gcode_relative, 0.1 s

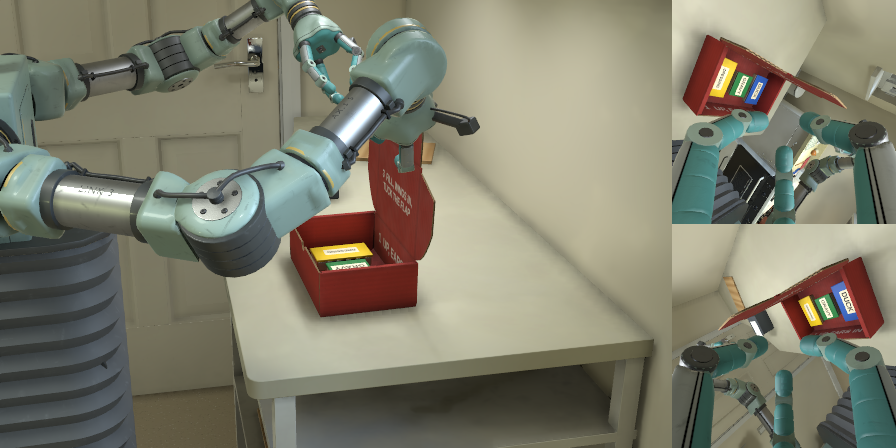R 609 -171 288, 21 74 -64, -83 -21 -51, 35, tips 0 -26 146, 22 13 146, -22 12 146. L 613 168 289, 21 -75 -63, 84 -19 51, 34, tips 0 25 146, 22 -13 146, -22 -12 147. Base. Camera 233 -1327 641, 22 90 -37, 97 -24 0

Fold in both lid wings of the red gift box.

T1 G91 G1 X12.5 Y10.2 Z0.4 A0.2 B-4.0 C4.3 S34.7
T2 G91 G1 X12.0 Y-9.6 Z0.0 A0.1 B-3.7 C-4.5 S34.5
